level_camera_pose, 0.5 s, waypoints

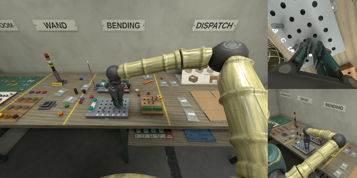R -106 488 484, 0 100 1, 72 0 70, 18. Base. Head 7 37. Camera 1322, 0 60 80, 100 0 0
R473622371500600501572500570018 B500500500 E500500

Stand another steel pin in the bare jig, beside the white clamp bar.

R476616372500600501572500570019
